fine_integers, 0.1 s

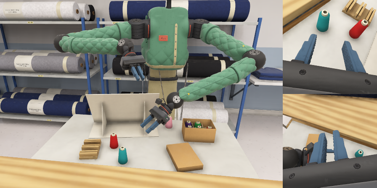R 775 -225 409, 74 35 -58, 43 -90 -1, 14. L 780 -197 147, 33 -74 -58, -91 -41 0, 50. Base. Camera 1626 -235 653, -93 2 -36, 2 100 0
77455,-22527,40944,-25544,-5741,-13234,1377,78014,-19736,14748,20415,-13094,10420,5012,0,0,0

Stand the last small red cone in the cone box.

77457,-22543,40942,-25542,-5744,-13234,1377,76845,-24916,14815,19330,-14195,9850,5012,7,0,-5
